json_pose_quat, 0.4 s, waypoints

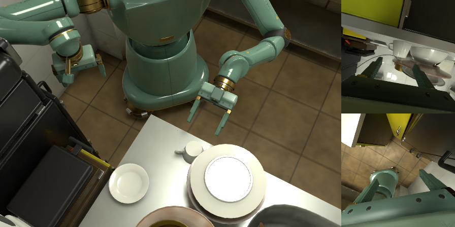R 399 -315 131, 0 0 -100, 0 -100 0, 110. L 629 -1 68, 69 -67 -26, 70 72 -1, 82. Camera 1013 -171 1026, -42 8 -90, 27 96 -4
{"right": {"position": [0.399, -0.315, 0.131], "rotation": [0.000, 1.000, 0.001, 0.000], "gripper": 0.110}, "left": {"position": [0.629, -0.001, 0.068], "rotation": [0.563, 0.297, 0.736, -0.231], "gripper": 0.082}}

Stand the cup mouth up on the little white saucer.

{"right": {"position": [0.398, -0.315, 0.132]}, "left": {"position": [0.675, -0.042, 0.028], "rotation": [0.671, 0.247, 0.650, -0.259]}}
